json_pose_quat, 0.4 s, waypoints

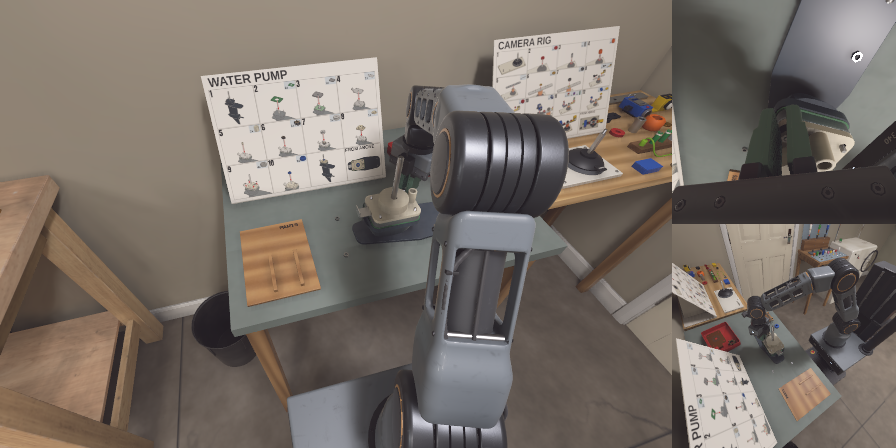R 514 -152 97, -2 3 -100, -86 -51 0, 9. Base. Head -14 49. Camera 16 147 590, 64 -16 -75, -25 -97 0
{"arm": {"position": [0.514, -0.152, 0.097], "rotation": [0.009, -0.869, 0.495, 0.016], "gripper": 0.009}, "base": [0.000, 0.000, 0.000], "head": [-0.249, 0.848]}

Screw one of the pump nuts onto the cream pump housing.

{"arm": {"position": [0.508, -0.155, 0.097], "rotation": [0.002, -0.717, 0.697, 0.016], "gripper": 0.000}}
